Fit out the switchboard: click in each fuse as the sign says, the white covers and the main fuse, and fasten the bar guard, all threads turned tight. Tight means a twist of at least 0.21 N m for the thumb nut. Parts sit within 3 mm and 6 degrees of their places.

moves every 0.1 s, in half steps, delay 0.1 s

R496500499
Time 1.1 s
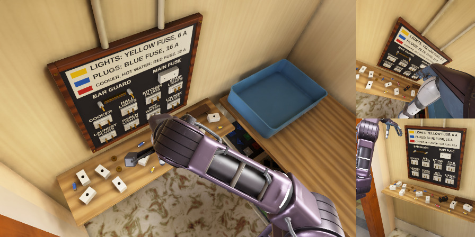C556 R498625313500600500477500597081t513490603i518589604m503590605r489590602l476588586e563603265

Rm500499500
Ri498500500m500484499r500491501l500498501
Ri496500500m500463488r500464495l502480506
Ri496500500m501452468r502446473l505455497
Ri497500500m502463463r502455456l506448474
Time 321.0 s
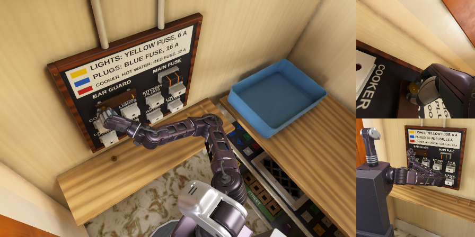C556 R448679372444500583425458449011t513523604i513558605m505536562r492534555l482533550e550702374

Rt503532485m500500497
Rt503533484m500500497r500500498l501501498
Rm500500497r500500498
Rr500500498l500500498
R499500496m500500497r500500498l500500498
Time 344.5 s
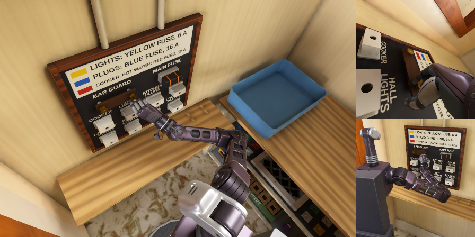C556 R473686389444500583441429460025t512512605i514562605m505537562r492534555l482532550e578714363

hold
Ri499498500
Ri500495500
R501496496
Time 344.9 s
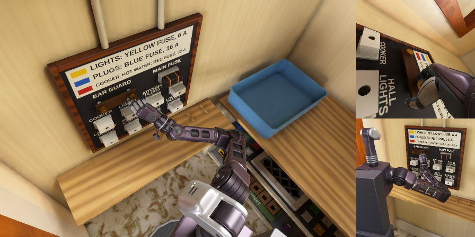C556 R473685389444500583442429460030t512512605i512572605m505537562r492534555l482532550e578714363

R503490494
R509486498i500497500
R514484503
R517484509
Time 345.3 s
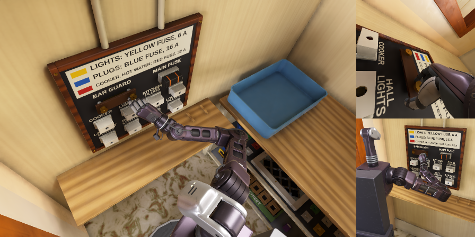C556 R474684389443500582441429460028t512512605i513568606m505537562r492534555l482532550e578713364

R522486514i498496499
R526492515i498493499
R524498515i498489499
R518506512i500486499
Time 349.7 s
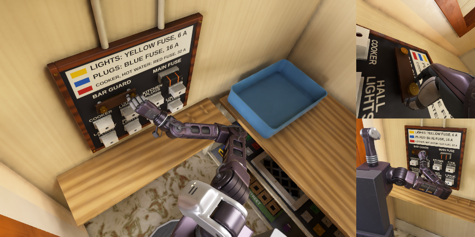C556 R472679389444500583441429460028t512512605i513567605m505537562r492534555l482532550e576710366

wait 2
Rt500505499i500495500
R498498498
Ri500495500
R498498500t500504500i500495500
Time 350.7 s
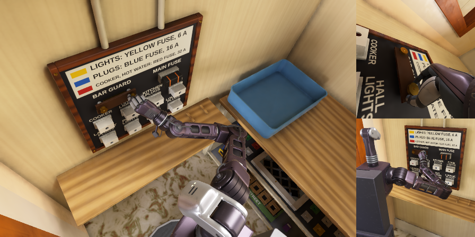C556 R472679389444500583442429460016t512519604i513558605m505537562r492534555l482532550e576710366

Ri500499500
Rt500499500i500498499
Rt501512497i502485496m500500499r500500499
Rt503526491i504473489m500500497r500500497l500500498
Rt504534484i506465482
Rm500500497l501500498
Rt505534484i506466482m500500497r500500498l501500498
Rr500500498
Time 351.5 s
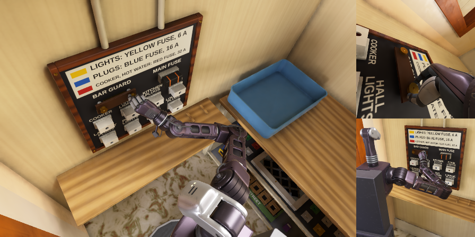C556 R472679389444500583442429460010t512523604i513555605m505537559r492534552l483532548e576710366

Rm500500497r500500498l500500498
Rr500500498l500500498
R498498498500500502500
R498498498494500511500m501500498r500500498l500501498
R498498498486500520500
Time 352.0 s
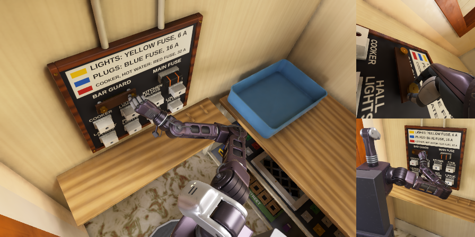C556 R472679389444500583442429460010t512523604i513555605m505537556r492534550l483533545e576710366

R498498498483500525500
R500498498483500525500m500501498r499501499l500501499
R500498500489500516500
Re496506497
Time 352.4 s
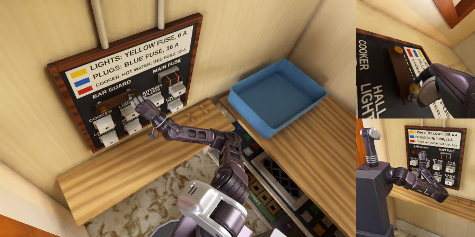C556 R472679389443500582454417468010t509523604i514555605m506537554r492534548l482534544e572719362

hold
Rt511534484r500501499l500501500
hold
R500498500497500507500
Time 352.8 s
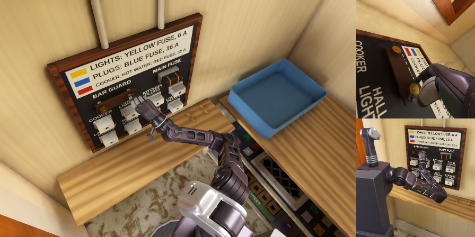C556 R472679389443500582456415470010t508523604i514554605m506538552r491535548l482534543e571720362

R502498500488500520500
R502498500480502529500
R500498500478502530500
R502498500483500525500t511534483r500501500e470534474
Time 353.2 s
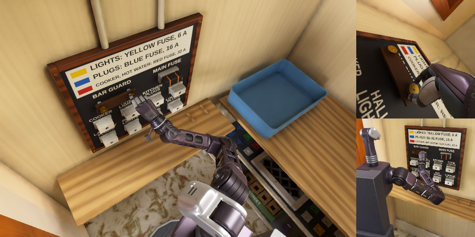C556 R472679389443500582466409477011t509523604i514555605m506538552r491535547l482535543e568726358

R502498500
hold
R502498500500502502500
hold
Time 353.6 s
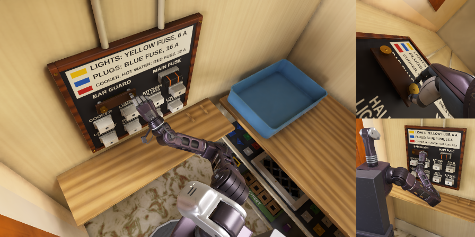C556 R472679389443500582476404484011t509523604i514554605m506538552r492536547l482535543e564730355

Rt512535483i505467483
R502498500500500502500
R502498500492500511500
R502498500486500518500
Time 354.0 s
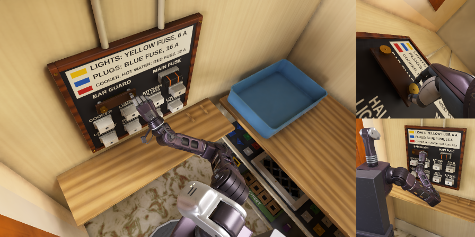C556 R472679389443500582477404484011t510523604i514554605m506538552r492536547l482535543e564731355

R500500500489500514500t512535483
hold
hold
Rt511528489i503474488
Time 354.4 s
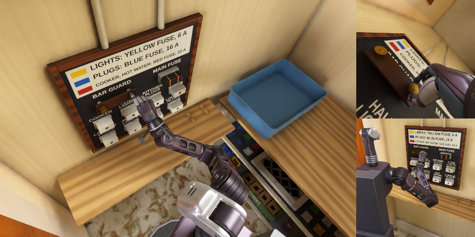C556 R472679389443500582485402490011t510523604i514554605m506538552r492536547l482535543e561734352

R498498498t504510498i500491497
Rt500499500i500501500
R500500498500500502500t500497500i500503500
R506500489t501495499i501505500
R510500478t503484500i500517500m500499504r500500501l500498502
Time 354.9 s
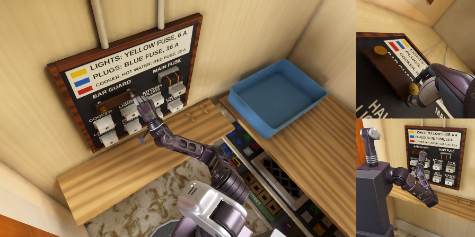C556 R472679389443500582485402490014t509520604i514557606m506538552r492536547l482535543e560734351

R515506464502502500500t503482500i499523499m500498506r500497503l500499502
R516516450504502503500t502486500i498515499m500499507r500498505l500498505e516520472
R508540436507504503500t501494500i498505499m500500505r500499503e512538447
R498566426509506504500m500500504r500500502l500500502e508548426
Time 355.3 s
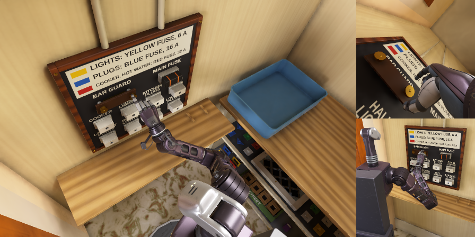C556 R475680382444499583486402489040t512504604i514577605m506536558r492534550l482534545e563737348

R496586416506504501500r500500502l501500501
R502592409500500498500l501500501
R509592410494496497500
R512584417490494498500r500500502l500500501
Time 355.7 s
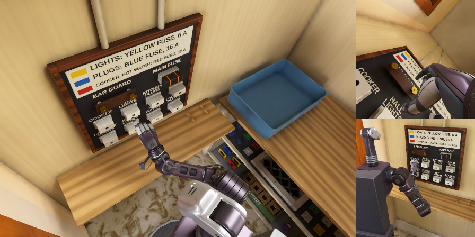C556 R476696366446495584487402486041t512503604i513576605m506536562r492534553l482533548e566746332

R508554449492494498500l500500501
R502524480r500500502l500500501
R496508499
hold
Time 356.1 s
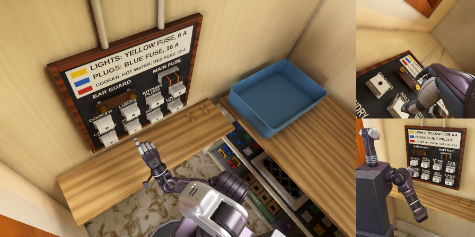C556 R478708354443500582486401490041t512503604i513576605m506536562r492534555l482533550e572747323

R498500500
hold
hold
hold
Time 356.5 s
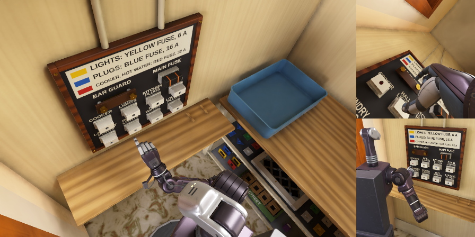C556 R477709355443500582486401490041t512503604i513576605m506536562r492534556l482533550e572747324

hold
R498500500
hold
R498500500
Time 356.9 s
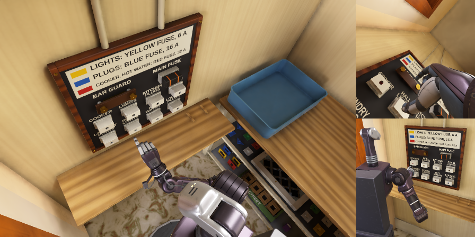C556 R477709355443500582486401490041t512503604i513576605m506536562r492534556l482533550e572747324

hold
R498500500
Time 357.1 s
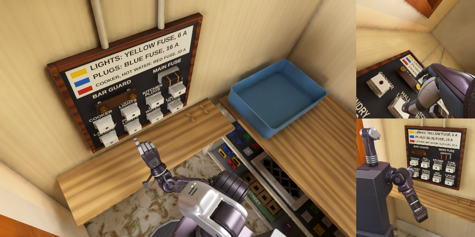C556 R477709355443500582486401490041t512503604i513576605m506536562r492534556l482533550e572747324

hold
hold
hold
hold
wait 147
done
